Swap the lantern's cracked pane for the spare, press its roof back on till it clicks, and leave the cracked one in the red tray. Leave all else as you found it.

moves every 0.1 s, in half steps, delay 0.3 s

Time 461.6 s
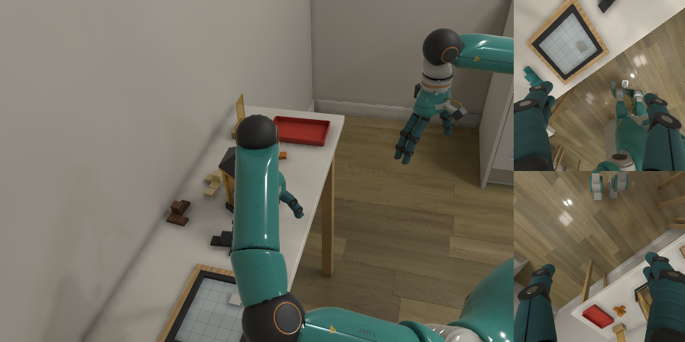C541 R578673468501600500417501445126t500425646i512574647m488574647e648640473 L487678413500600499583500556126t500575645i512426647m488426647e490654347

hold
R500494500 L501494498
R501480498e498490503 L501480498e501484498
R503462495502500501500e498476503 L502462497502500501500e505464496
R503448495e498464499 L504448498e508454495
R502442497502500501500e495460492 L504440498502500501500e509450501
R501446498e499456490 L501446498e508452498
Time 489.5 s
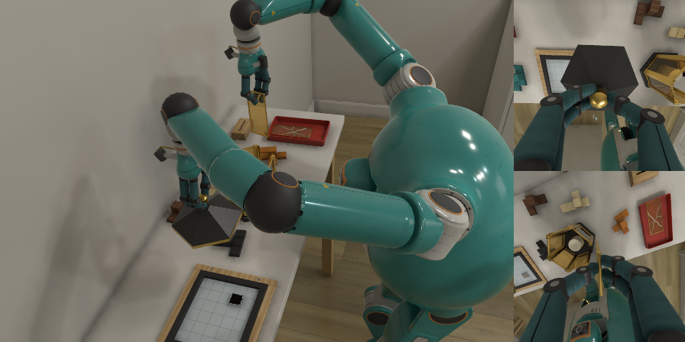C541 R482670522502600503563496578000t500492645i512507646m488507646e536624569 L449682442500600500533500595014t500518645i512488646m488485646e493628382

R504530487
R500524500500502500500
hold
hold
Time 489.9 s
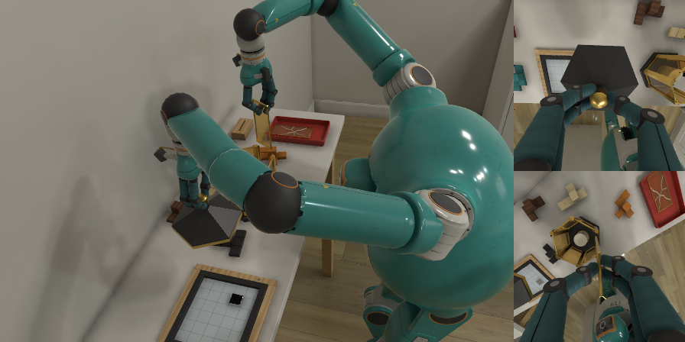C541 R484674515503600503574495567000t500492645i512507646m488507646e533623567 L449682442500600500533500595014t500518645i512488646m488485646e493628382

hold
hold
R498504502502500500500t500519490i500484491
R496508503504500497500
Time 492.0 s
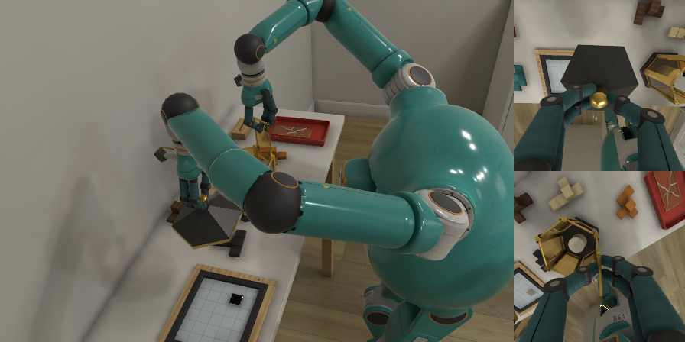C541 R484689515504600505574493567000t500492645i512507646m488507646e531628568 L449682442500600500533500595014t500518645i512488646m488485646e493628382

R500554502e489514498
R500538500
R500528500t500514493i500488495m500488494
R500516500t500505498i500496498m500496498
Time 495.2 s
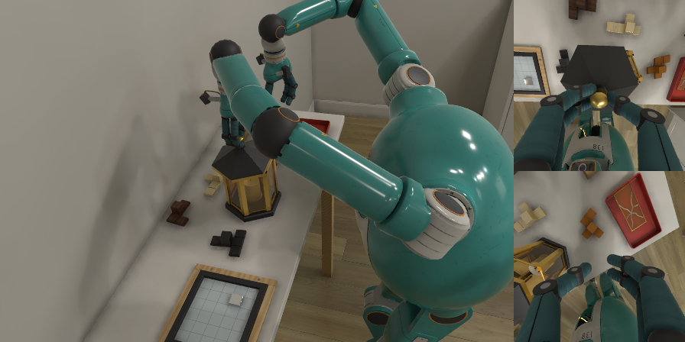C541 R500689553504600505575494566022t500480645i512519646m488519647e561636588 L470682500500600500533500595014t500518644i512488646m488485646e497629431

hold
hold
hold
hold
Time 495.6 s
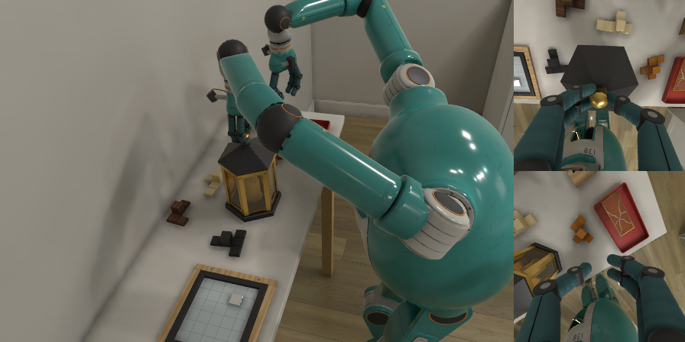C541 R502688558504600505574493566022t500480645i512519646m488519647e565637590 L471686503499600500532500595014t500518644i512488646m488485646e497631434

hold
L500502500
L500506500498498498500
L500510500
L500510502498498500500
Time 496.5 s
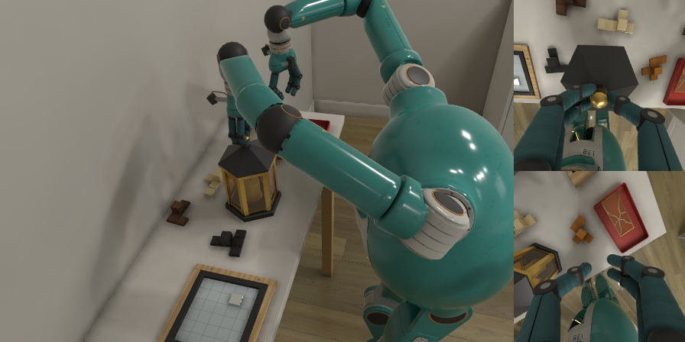C541 R502688558504600505575493566022t500480645i512519646m488519647e565637590 L471688504500600499531501595014t500518644i512488646m488485646e497632435

L500510500
L500514500
L500518500
L500522500
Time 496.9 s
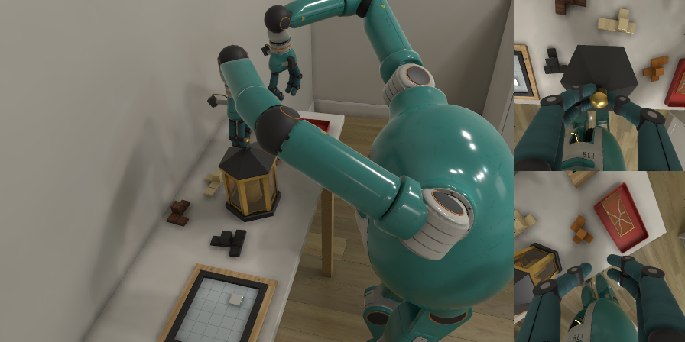C541 R502688558504600505575493566022t500480645i512519646m488519647e565637590 L471690504500600499531501595014t500518644i512488646m488485646e496632434

L500526502
L500530502t500470484m500524489
L500534502
L500538500
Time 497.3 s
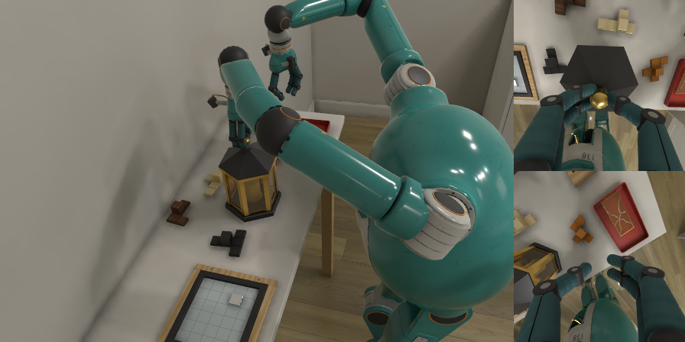C541 R502688558504600505575493566022t500480645i512519646m488519647e565637590 L471690504499600500531501595014t500518644i512488645m488486646e496633434

R496502503 L500500500
hold
hold
R502494498
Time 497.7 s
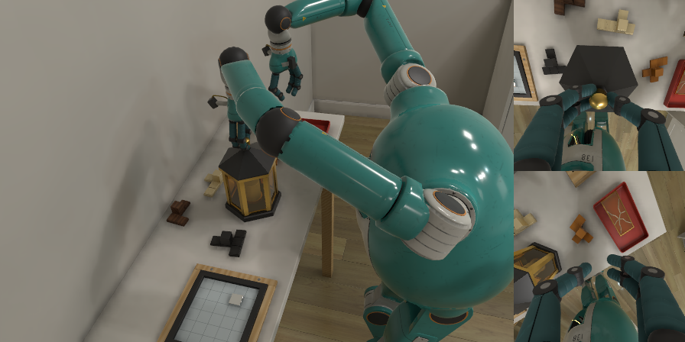C541 R502689558505600505575493566022t500480645i512519646m488519647e565637590 L471690504499600500531500595014t500517644i512488645m488485645e496633434

L500502500
R500500500
L502500500
L502498500
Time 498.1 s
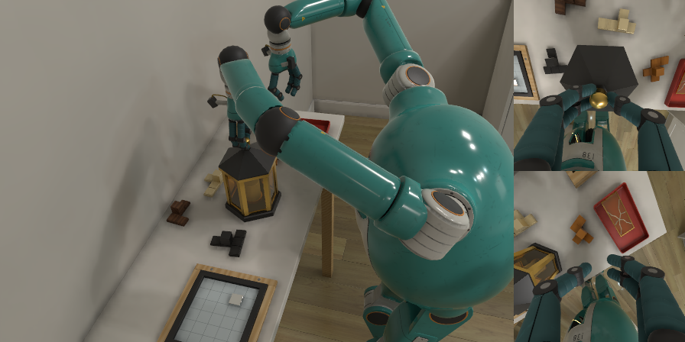C541 R502689558504600505575493566022t500480645i512519646m488519647e565637590 L471690504500600499531501595014t500517644i512488645m488485646e496633435

L502496500
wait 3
L502498500t500485494i500512495m500513495
Lt500499500i500501500m500501500
L500500500t500501500i500499500m500499500
Lt500502500i500498500m500497500
Lt500503499i500497499m500497499
Lt500508500i500488500m500491500
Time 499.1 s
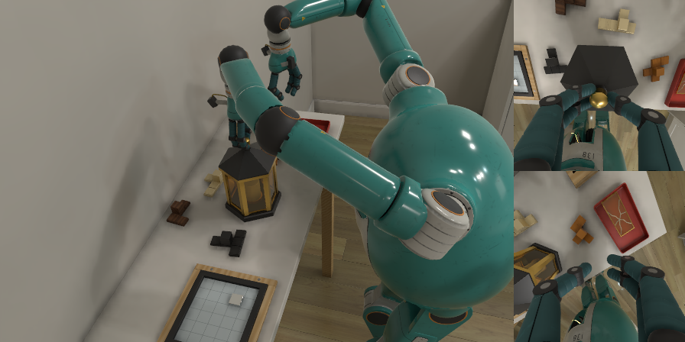C541 R502688558504600505575493566022t500480645i512519646m488519647e565637590 L471690504500600499531501595018t500520645i512486646m488483647e496633435

Lt500512501i500483500m500488500
Lt500507501i500487500
Li500494500m500495500
L500500500t500501500
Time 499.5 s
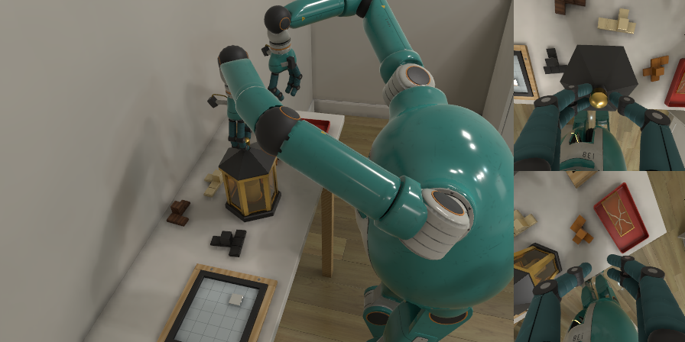C541 R502689558504600505575493566022t500480645i512519646m488519647e565637590 L471690504500600499531501595035t500527645i512476646m488475646e496633435

hold
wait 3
L500486498t500509500i500491500m500491500
L500462498t500511500i500489500m500489500
L501446484m500490500
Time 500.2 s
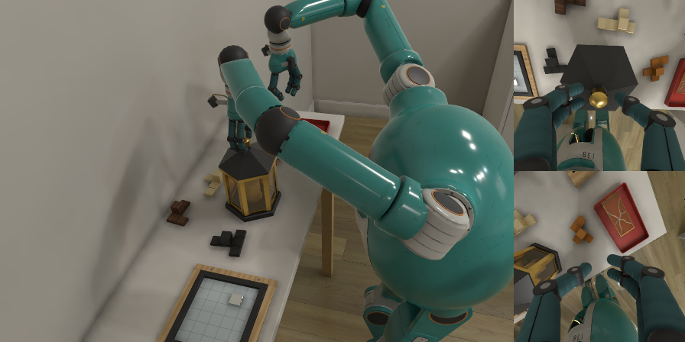C541 R502689558504600505575493566022t500480645i512519646m488519647e565637590 L471690504500600499531501595044t500531645i512470646m488470646e496633435

L500448455
L499458427
L498474407
L499486413
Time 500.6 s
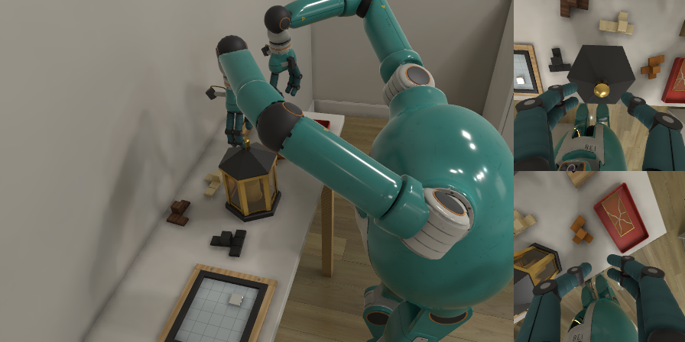C541 R502689559504600505575493566022t500480645i512519646m488519647e565637590 L471680500499600499531501595064t500541645i512460646m488460646e497628430

L498492433
L499494462e502488465
L500498486
hold
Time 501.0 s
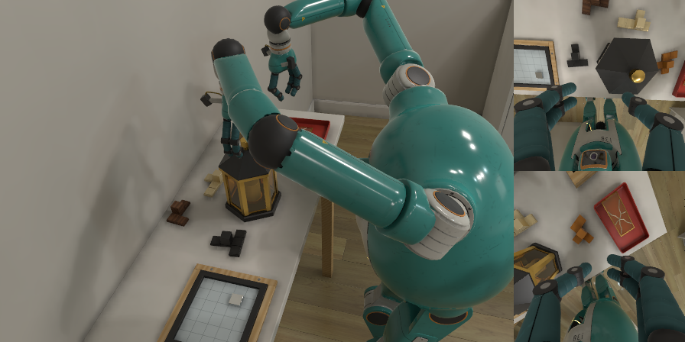C541 R502689558504600505575493566022t500480645i512519646m488519647e565637590 L471676483499600499531501595066t500542645i512459646m488459646e494624415

L500504500
hold
hold
hold
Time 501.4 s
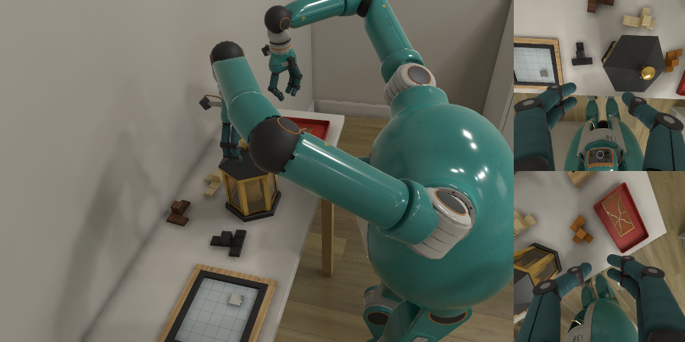C541 R502689558505600505575493566022t500480645i512519646m488519647e565637590 L471676480500600499531501595066t500542645i512459646m488459646e495622411

hold
hold
hold
hold
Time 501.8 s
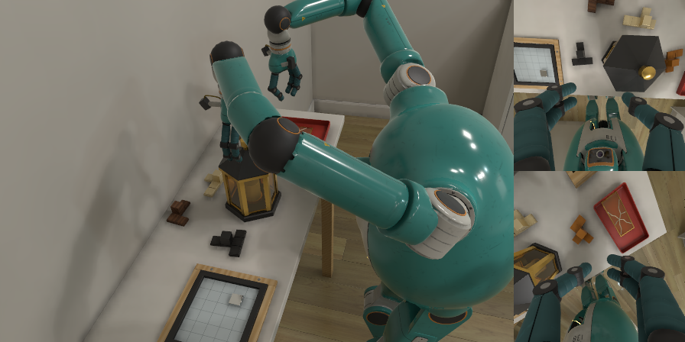C541 R502689558504600505575493566022t500480645i512519646m488519647e565637590 L471676480500600499531501595066t500542645i512459646m488459646e495622410

hold
hold
hold
hold
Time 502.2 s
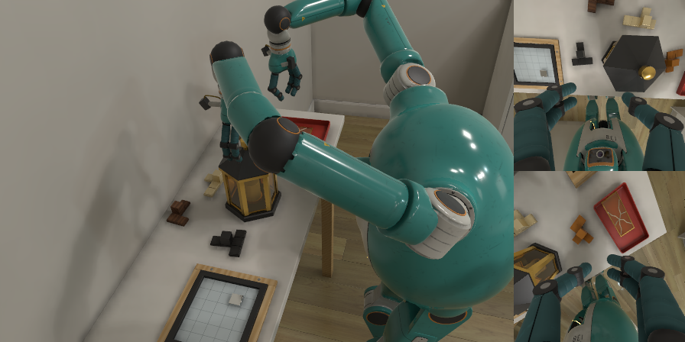C541 R502689558504600505575493566022t500480645i512519646m488519647e565637590 L471676480500600499531501595066t500542645i512459646m488459646e495622411

done
